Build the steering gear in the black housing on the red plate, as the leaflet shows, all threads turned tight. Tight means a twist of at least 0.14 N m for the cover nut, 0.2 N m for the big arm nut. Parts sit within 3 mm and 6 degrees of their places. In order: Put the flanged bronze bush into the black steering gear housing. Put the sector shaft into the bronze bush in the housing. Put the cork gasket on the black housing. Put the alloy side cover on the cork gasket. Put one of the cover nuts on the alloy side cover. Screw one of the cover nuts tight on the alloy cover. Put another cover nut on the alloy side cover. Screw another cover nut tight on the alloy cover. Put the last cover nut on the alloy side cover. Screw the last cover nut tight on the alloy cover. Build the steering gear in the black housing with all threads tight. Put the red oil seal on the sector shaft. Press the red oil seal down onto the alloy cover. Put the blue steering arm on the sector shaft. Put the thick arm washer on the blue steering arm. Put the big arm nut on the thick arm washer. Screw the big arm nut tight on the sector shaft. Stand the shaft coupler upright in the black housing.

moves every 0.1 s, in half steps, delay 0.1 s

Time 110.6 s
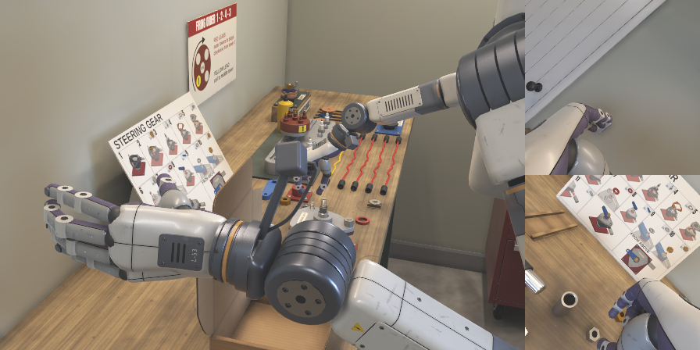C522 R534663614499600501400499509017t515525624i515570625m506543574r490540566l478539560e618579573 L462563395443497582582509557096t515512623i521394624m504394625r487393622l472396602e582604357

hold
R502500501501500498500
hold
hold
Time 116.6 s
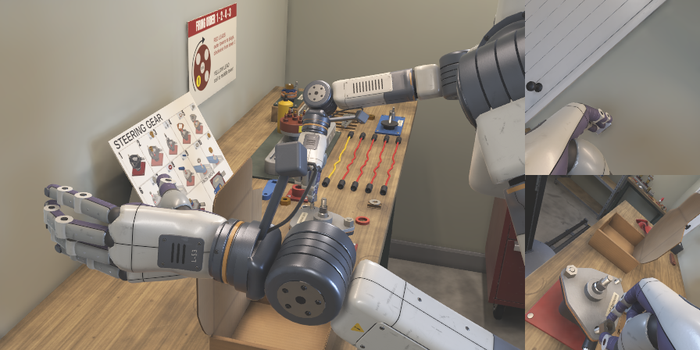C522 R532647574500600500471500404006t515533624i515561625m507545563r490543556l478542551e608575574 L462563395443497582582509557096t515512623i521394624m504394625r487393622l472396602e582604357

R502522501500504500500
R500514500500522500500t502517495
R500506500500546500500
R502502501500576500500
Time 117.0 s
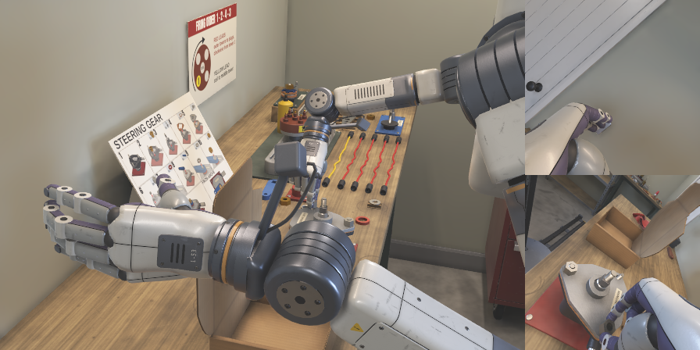C522 R532650574500600500456500410006t515533624i516561625m507545563r490543556l478542550e612577573 L462563395443497582582509557096t515512623i521394624m504394625r487393622l472396602e582604357

R502502501500598500500e589486513
R502502501500598500500
R500502500500588500500
R500502500500578500500
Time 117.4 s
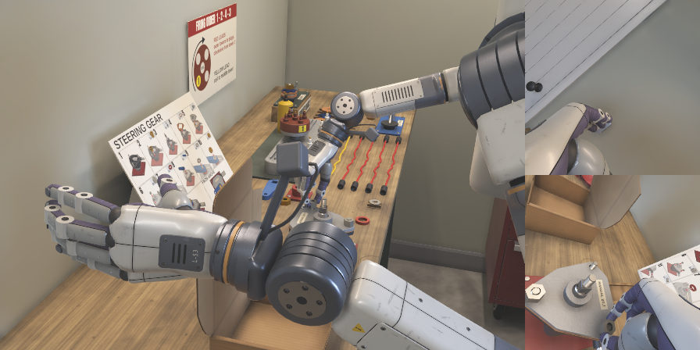C522 R532650574501600500411501455006t515533624i516561625m507545563r490543556l478542550e627574576 L462563395443497582582509557096t515512623i521394624m504394625r487393622l472396602e582604357

R500502500502574501500e541502495
R501502498499572502500e537528480
R500502497499572502500e531556463
R497502498500580500500e523586440
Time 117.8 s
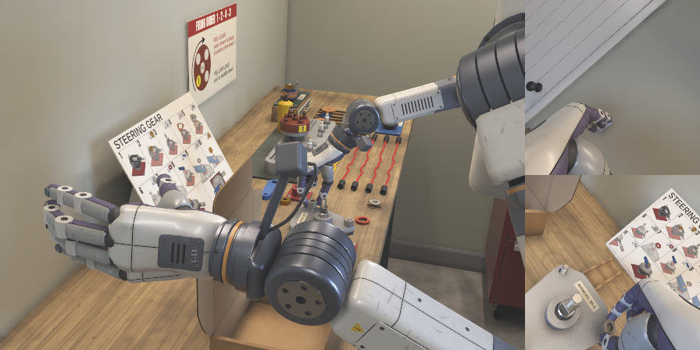C522 R532650574500600500400500504006t514533624i516561625m507545563r490543556l478542550e635578572 L462563395443497582582509557096t515512623i521394624m504394625r487393622l472396602e582604357

R498500499500592500500t504517494e511608419
R499502502500604500500
R499502502501610498500
R499500502501616498500
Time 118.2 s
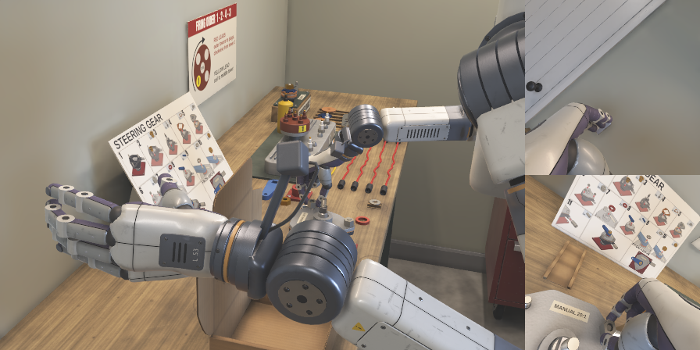C522 R532650574500600499425500566006t514532624i516561625m507545563r490543556l478542550e634598557 L462563395443497582582509557096t515512623i521394624m504394625r487393622l472396602e582604357

R499500502501618498500t505518494i502484494
R499502502501618498500
R500500500501616498500
R498500499500604497500e395522444
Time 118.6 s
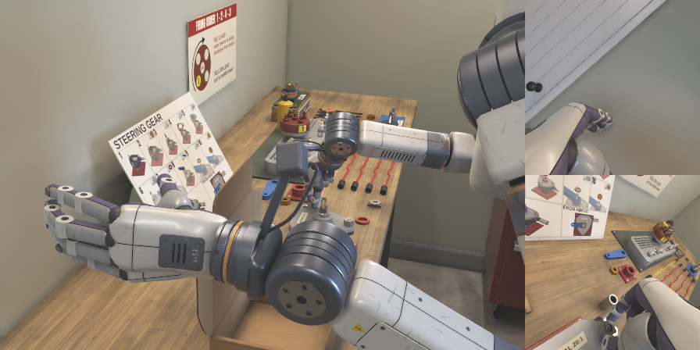C522 R532650574499600500497500600006t515532624i516560625m507545563r490543556l478542550e617610540 L462563395443497582582509557096t515512623i521394624m504394625r487393622l472396602e582604357

R498500499500582497500
R498500499500554497500
R498500499500526497500
hold
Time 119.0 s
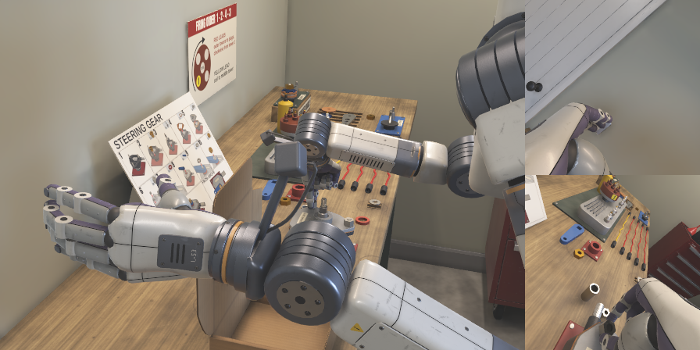C522 R532650574499600500537500593006t515532624i516560625m507545563r490543556l478542550e605611534 L462563395443497582582509557096t515512623i521394624m504394625r487393622l472396602e582604357

hold
hold
R497500500498470499500t503514495i502489496
R499500502500438500500t501505499i501496499
